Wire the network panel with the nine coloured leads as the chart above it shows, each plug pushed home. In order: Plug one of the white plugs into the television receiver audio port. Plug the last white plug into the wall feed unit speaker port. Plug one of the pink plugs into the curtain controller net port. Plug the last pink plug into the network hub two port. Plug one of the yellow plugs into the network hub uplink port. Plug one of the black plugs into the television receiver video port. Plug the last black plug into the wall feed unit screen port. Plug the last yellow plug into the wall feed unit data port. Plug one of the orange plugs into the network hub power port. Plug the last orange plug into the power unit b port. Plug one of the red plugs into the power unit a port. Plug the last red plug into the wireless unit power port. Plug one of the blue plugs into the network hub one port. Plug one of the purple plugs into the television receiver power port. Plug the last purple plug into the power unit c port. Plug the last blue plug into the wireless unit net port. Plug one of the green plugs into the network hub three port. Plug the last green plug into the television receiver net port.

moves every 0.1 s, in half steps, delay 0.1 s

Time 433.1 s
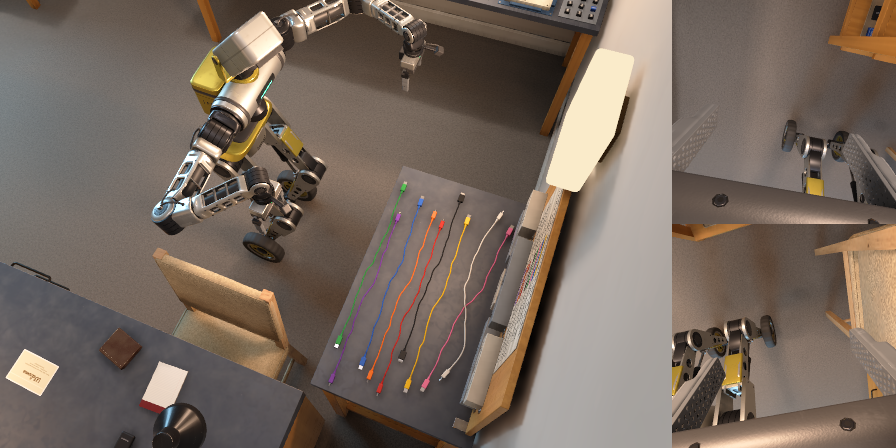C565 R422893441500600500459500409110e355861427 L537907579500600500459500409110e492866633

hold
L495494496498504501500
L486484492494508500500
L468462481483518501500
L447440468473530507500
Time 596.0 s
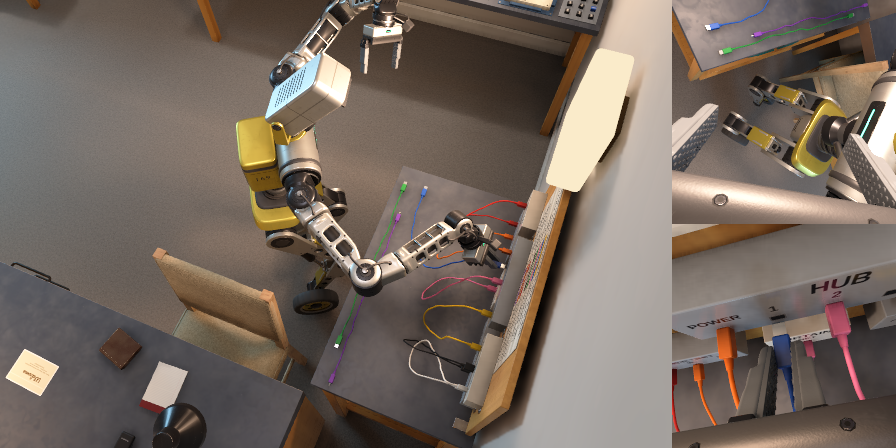C565 R588903400556579477461500408014e494863378 L508843535488582444423457453110e479849604

R507500496
R516500494499500502500
R519500493
R519500491
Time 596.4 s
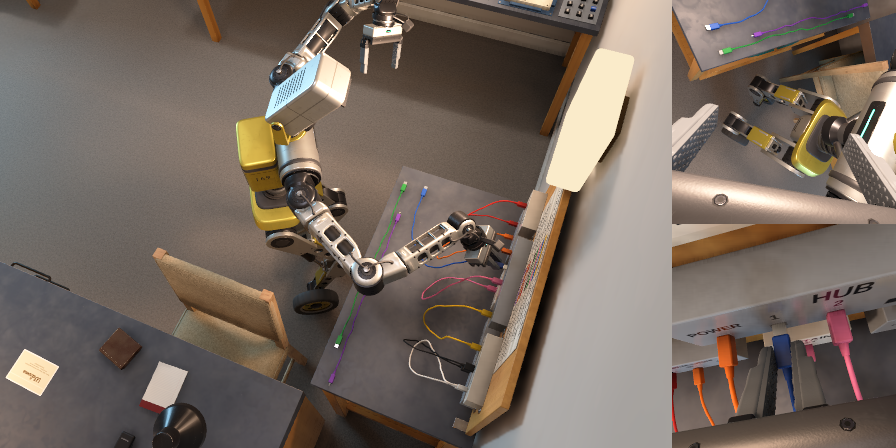C565 R590903399555580477461500408014e496863379 L507843535488582444423457453110e479849604

R524500490
R524500490
R521502491
R517502492
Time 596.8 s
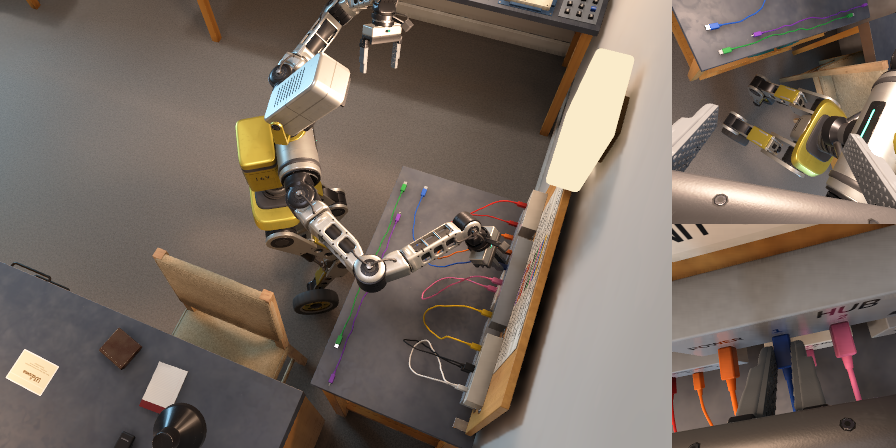C565 R592903399554581477461500408014e498863380 L507843535489582444423457453110e479849604

hold
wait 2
R510502494
R502502499500500494512
hold
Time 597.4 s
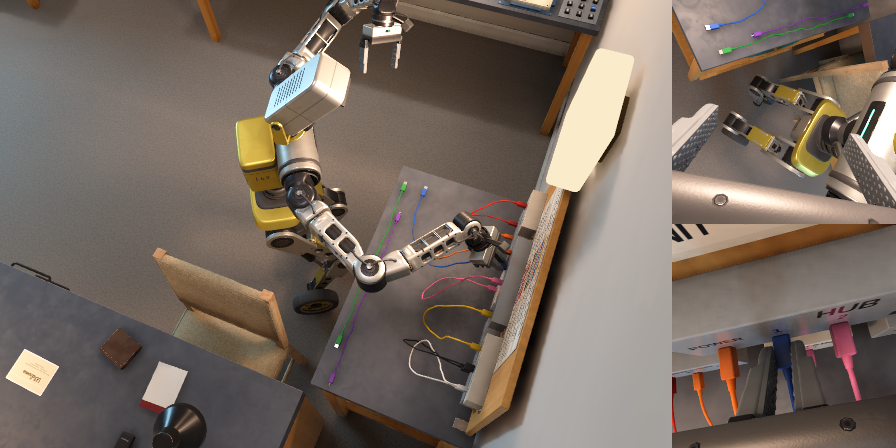C565 R592903399554581477461500408014e498863380 L507843535488582444423457453110e479849604

R502502499499500498500
hold
R498498501
R491488504
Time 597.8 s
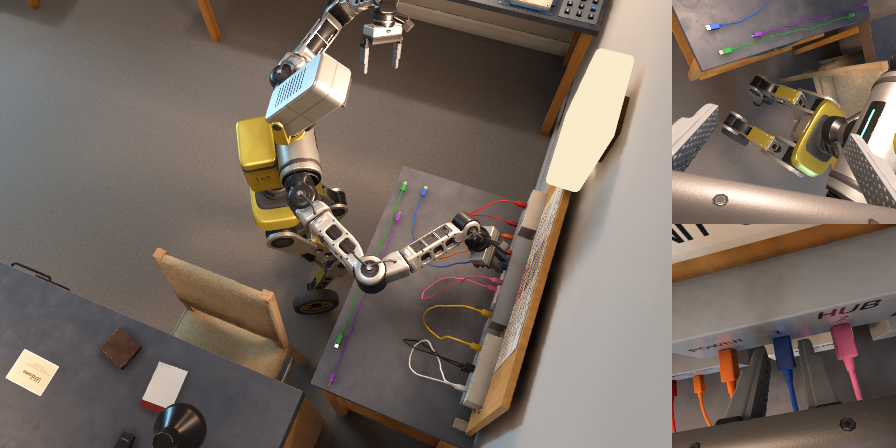C565 R592903399556580476461500408026e497863380 L508843535488582444423457453110e479849604

R480474505500502500500
R459460499504508499500
R439452487507518498500e458488472
R419462463512532495500e442494463
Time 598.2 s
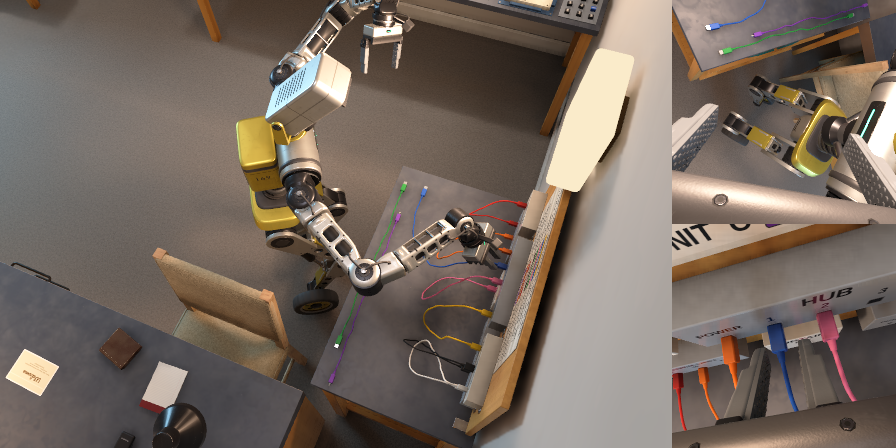C565 R586896399555580475457502410026e494862378 L508844535488582444423457453110e479849604

R406478442518544495500
R399500432518550495500
R397518431514548496500
R397538438511544499500
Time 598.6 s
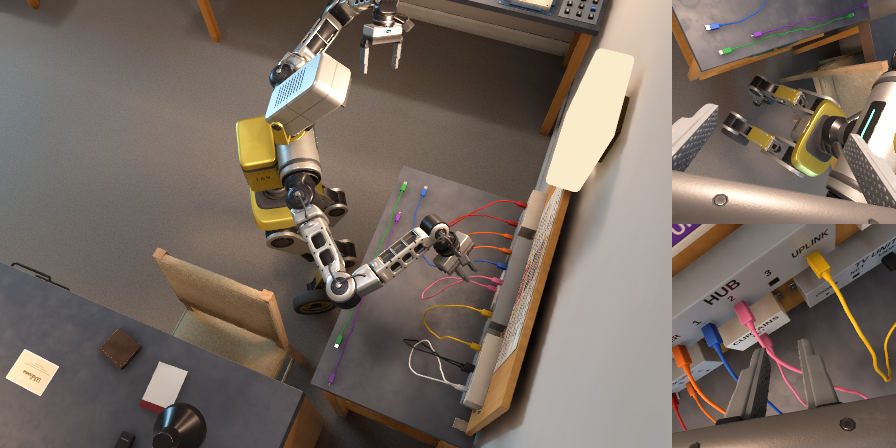C565 R565893387550580468431514429026e479863369 L508843535488582444423457453110e479849604

R395554443508542502500
R395562445507540504500
R395562445508540502500e409522491
R393564445508542500500e405524496
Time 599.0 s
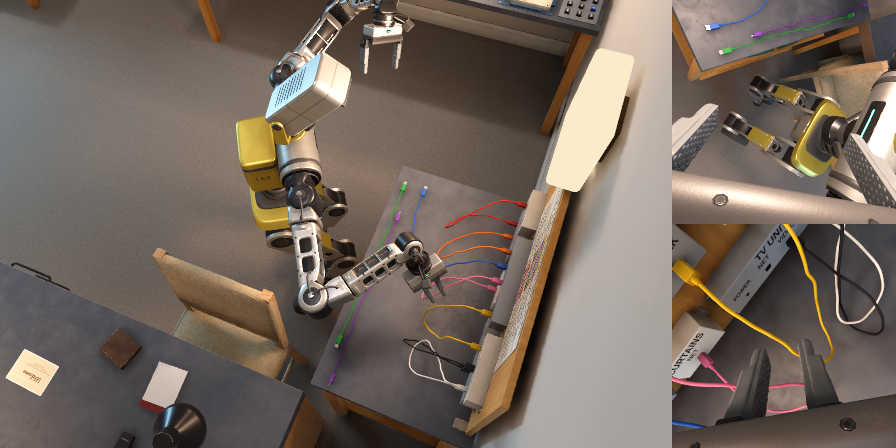C565 R542905374538583459413518455026e460868364 L508844535488582444423457453110e479849604

R389566444508542500500e401520503
R391564444508540502500e402516510
R395562445508538500500e408512518
R399560446509538498500e408510524
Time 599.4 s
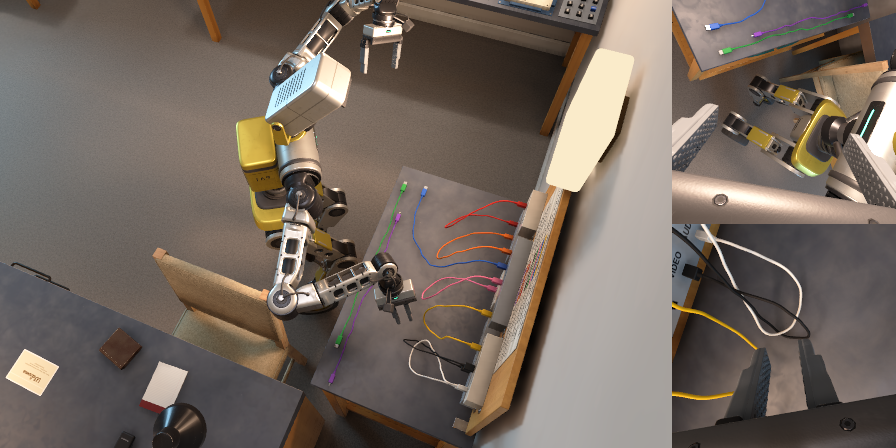C565 R518919362524586455403520485026e438872365 L507843535488582444423457453110e479849604

R397560446506538500500e417510529
R397556444507534504500e425506531
R397550440510528507500e433502533
R398544436511524512500e444498530
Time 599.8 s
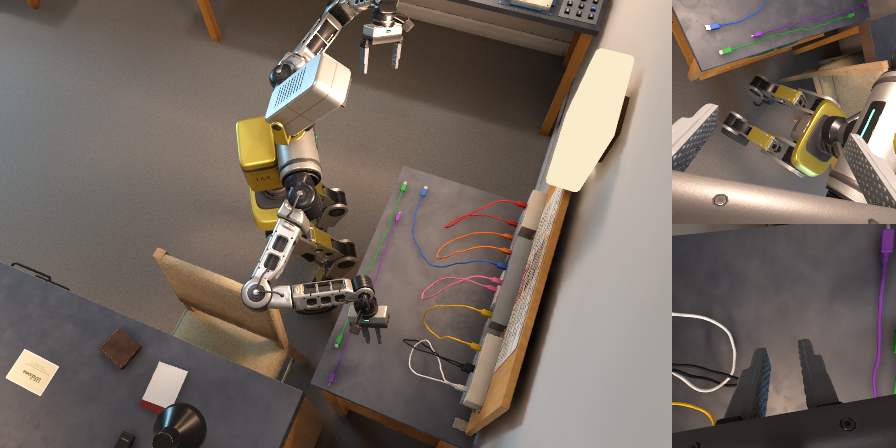C565 R495932350511589455403519513026e419874371 L508843535488582444423457453110e479849604

R396538433512522516500e460498524
R401536432514520516500
R409532439514518516500
R431522456511512512500
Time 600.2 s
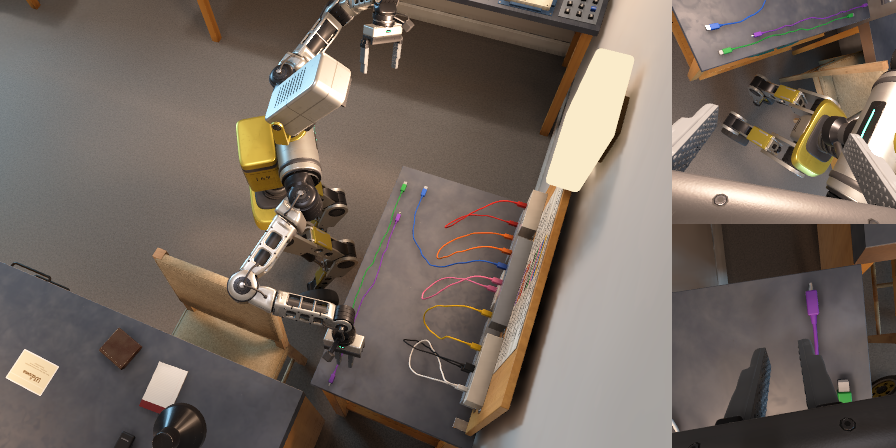C565 R472941335494593464405506530026e409874377 L508844535488582444423457453110e479849604

R458514472507508506500
R481506486
R495502496499502502500
R500500500
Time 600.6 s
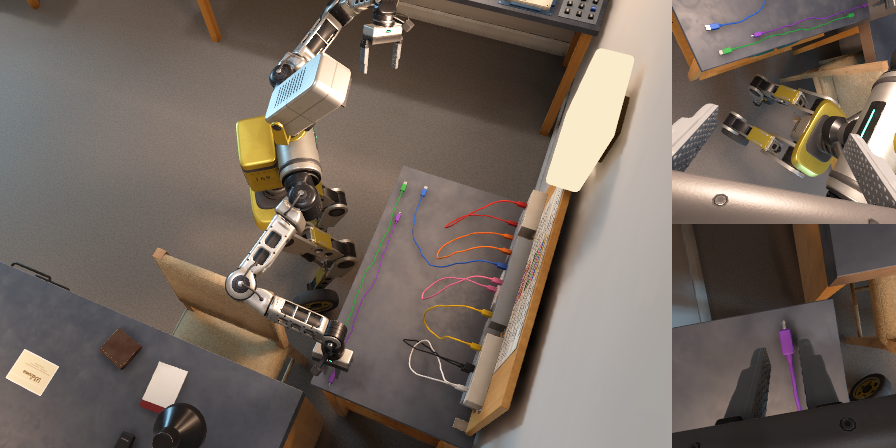C565 R464943330489594469406500535026e408872378 L508843535488582444423457453110e479849604

hold
R500502500498500501497
R501514498486502506500
R501530496472504511500e513508491
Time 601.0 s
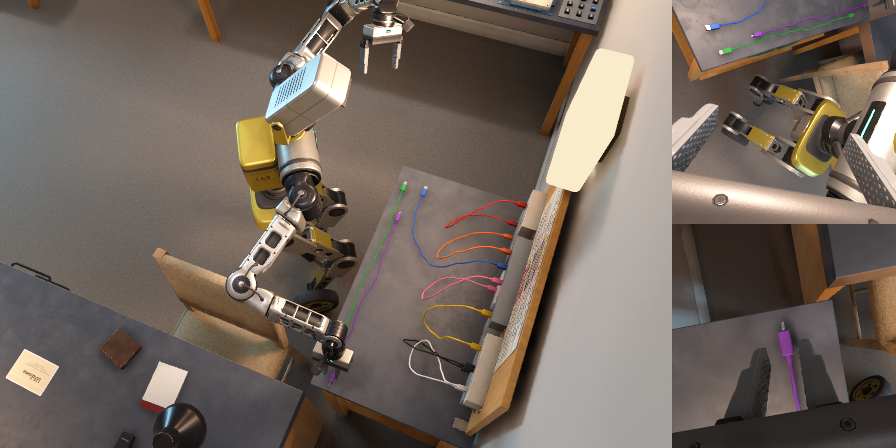C565 R464944330487593466407500536023e408872377 L507843535488582444423457453110e479849604

R501542496465504513500e525518486
R501546498465502513500
R501536498477502508500
R500522500491500504500
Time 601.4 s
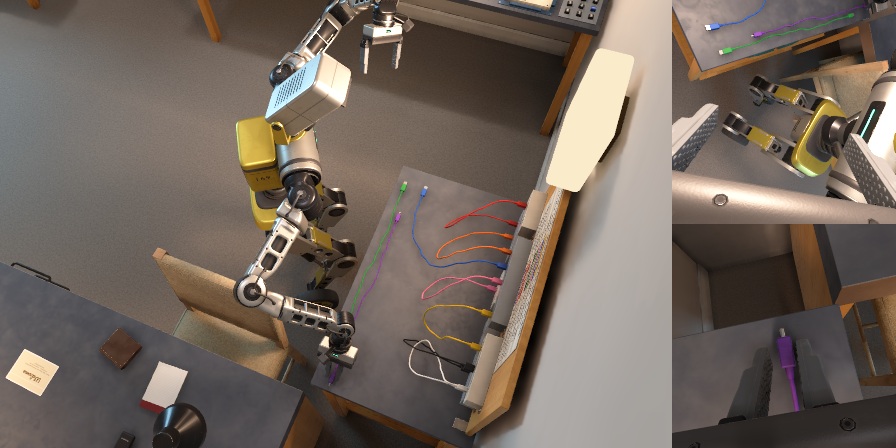C565 R464954329477580445408500538023e415876374 L508843535488582444423457453110e479849604

R500510500
R500502500500500500477
R500500500
hold
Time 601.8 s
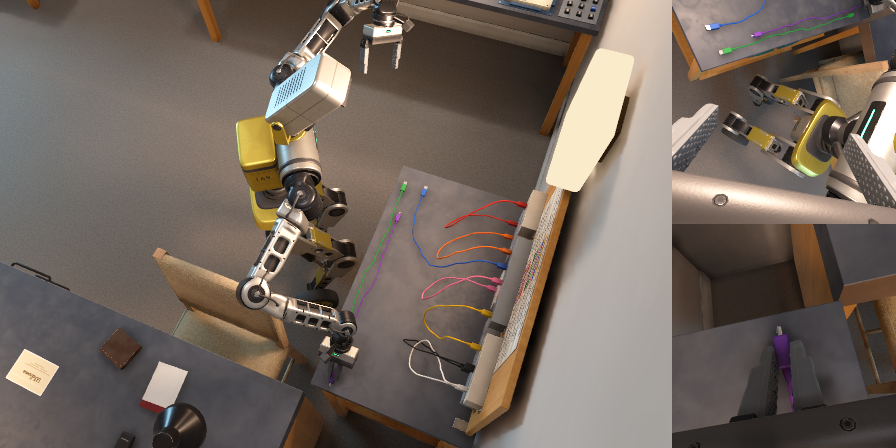C565 R464955329477579444408500538012e415876373 L508843535488582444423457453110e479849604

hold
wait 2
R501488502
R507476506501496498500
R525464522503486497500
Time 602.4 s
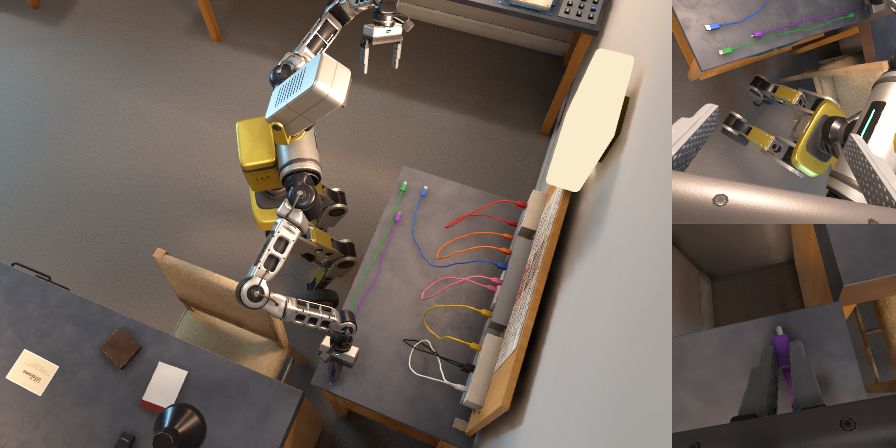C565 R465952330478580444407500537012e414875374 L508843535488582444423457453110e479849604

R547458538506472493500
R570464559510460493500
R591470576513448491500e501490498
R603472583515442490500e510500494
